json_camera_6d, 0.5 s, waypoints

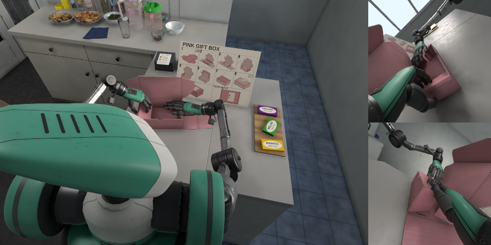R -25 -16 1146, -58 53 62, -80 -53 -28, 28, tips 51 105 74, 26 143 97, 4 153 102, -18 144 98, -40 123 84. L -219 -60 1108, 7 63 77, -100 9 2, 42, tips 15 -20 124, 21 -75 126, 4 -78 126, -13 -74 121, -28 -76 109. Base. Camera 1672, 2 -64 -76
{"right": {"position": [-0.025, -0.016, 1.146], "rotation": [-0.184, 0.660, -0.729, -0.796, -0.534, -0.283], "gripper": 0.028, "thumb": [0.051, 0.105, 0.074], "index": [0.026, 0.143, 0.097], "middle": [0.004, 0.153, 0.102], "ring": [-0.018, 0.144, 0.098], "little": [-0.040, 0.123, 0.084]}, "left": {"position": [-0.219, -0.060, 1.108], "rotation": [0.059, 0.767, -0.639, -0.996, 0.092, 0.019], "gripper": 0.042, "thumb": [0.015, -0.020, 0.124], "index": [0.021, -0.075, 0.126], "middle": [0.004, -0.078, 0.126], "ring": [-0.013, -0.074, 0.121], "little": [-0.028, -0.076, 0.109]}, "base": [0.000, 0.000, 0.000]}

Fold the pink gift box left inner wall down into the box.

{"right": {"position": [-0.024, -0.007, 1.154], "rotation": [-0.184, 0.655, -0.733, -0.799, -0.534, -0.276], "gripper": 0.030, "thumb": [0.053, 0.103, 0.076], "index": [0.026, 0.143, 0.097], "middle": [0.004, 0.153, 0.103], "ring": [-0.018, 0.144, 0.098], "little": [-0.040, 0.122, 0.087]}, "left": {"position": [-0.218, -0.045, 1.138], "rotation": [0.060, 0.767, -0.639, -0.997, 0.013, -0.078], "gripper": 0.030, "thumb": [0.015, -0.027, 0.123], "index": [0.021, -0.071, 0.124], "middle": [0.004, -0.074, 0.125], "ring": [-0.013, -0.072, 0.121], "little": [-0.028, -0.071, 0.109]}, "base": [0.000, 0.000, 0.000]}
